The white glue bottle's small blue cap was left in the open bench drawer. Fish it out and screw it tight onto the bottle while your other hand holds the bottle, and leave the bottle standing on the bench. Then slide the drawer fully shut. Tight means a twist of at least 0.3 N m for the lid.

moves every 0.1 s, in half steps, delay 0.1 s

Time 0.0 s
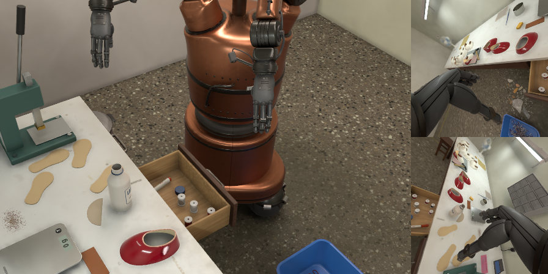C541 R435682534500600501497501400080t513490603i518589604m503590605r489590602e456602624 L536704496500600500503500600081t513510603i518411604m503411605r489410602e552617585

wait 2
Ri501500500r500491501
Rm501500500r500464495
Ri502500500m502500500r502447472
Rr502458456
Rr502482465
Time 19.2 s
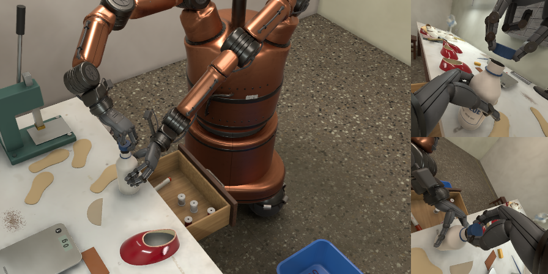C541 R447730496500600500587500450024t512520604i520556606m505558605r492536547e436671580 L446753495410532470468500595074t513506604i517420607m503419605r490419602e529698572

L502500498m500505500r500505500
L502500498500498500500m500505500r500505500
Lm500505500r500505500
L500498500500498500500m500505500r500505500
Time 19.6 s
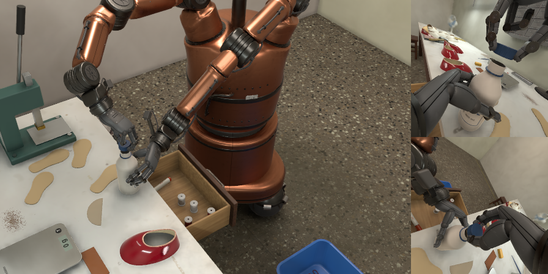C541 R447730496500600500587500450024t512520604i520556606m505558605r492536547e436671580 L446753494411532469467500594076t513508604i517414605m504425605r490425602e529698572

Lm500505500r500505500
L500498500500498500500m500505500r500505500
Lm500505500r499500500
L498500502500498500500m500505500r500499500
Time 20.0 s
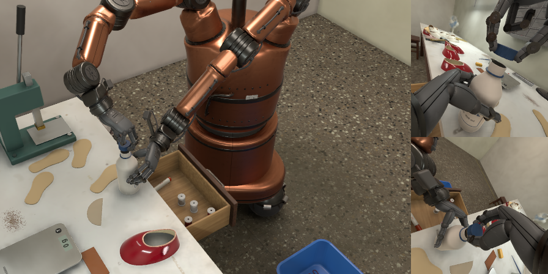C541 R447730496500600500587500450024t512520604i520556606m505558605r492536547e436671580 L446753494411532467465500594073t513508604i517414605m504431605r490430602e529698572

Lt500490502i500503501m500502499r500497500
L500500502500498500500t501474503i500512503m500505499
L500502502t501460500i500520503m500510498r501500500
L500502502500498500500t501464498i500519502m500514497r500504500
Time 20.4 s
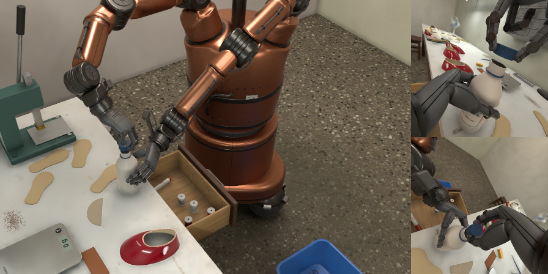C541 R447730496500600500587500450024t512520604i520556606m505558605r492536547e436671580 L446753494412532466464500593060t514498606i517422607m504430606r489427602e528699573

Lt500467497m500519495r500508499
hold
Lt499468497r500506500
Lr500503500
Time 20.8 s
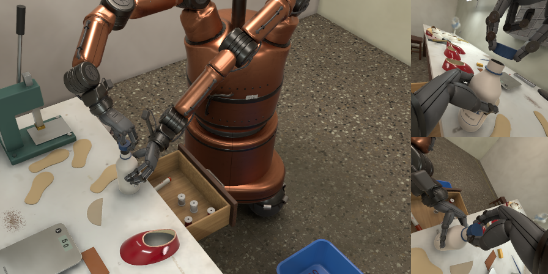C541 R447730497500600500587500450024t512520604i520556606m505558605r492536547e436671580 L446753494412532466464500593056t515496606i517426608m503430606r489429602e528699573

hold
Lt497468496i500511500r501504500
Rt504525492i498486495
hold
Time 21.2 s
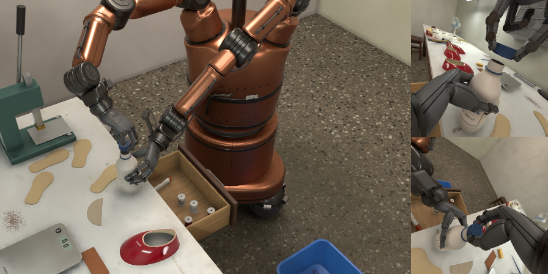C541 R447730497500600500587500450024t512520604i520556606m505558605r492536547e436671580 L446753495412532466464500593055t515496606i517427608m503430605r490428602e528699573

Lt496468496i500508500r500505500
hold
R502500500t503530489i497484494m500486494
R504502494506500504500t502524492i498487496m500489496
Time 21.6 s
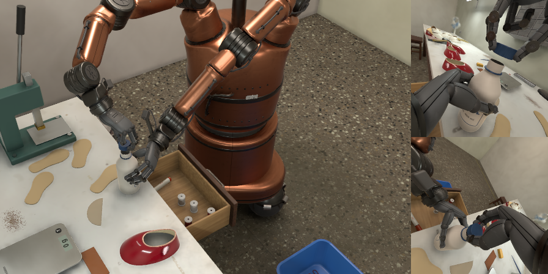C541 R447730497500600500587500450024t514519604i520555605m505557605r492536547e436671580 L446753495412532466464500593054t514496606i517428608m503430605r489428602e528699573

R506506490514500510500
R508510492514500512500t501524492
R504510496510500512500 Lt496468497i500507501
R500510500504500508500
